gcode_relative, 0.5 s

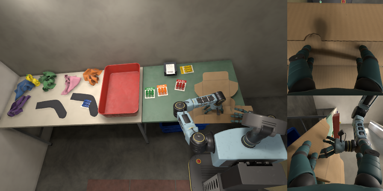R 348 -85 110, 26 96 -9, 3 8 100, 112, tips 19 -66 131, 19 66 131, -19 66 131, -19 -57 134. L 436 30 14, 0 0 -100, 2 100 0, 112, tips 19 66 131, 19 -66 130, -19 -67 131, -19 67 131. Base. Camera -194 391 1390, 50 14 -85, 2 -99 -15

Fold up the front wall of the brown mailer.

T1 G91 G1 X-62.5 Y-15.5 Z-3.7 A-1.4 B0.4 C2.6 S111.7
T1 M100 (ring) 0.0 -6.9 -2.6
T2 G91 G1 X0.0 Y0.0 Z0.0 A0.0 B0.0 C0.0 S101.8
T2 M100 (thumb) -0.9 -0.4 -0.1
T2 M100 (ring) 0.0 -0.9 0.0
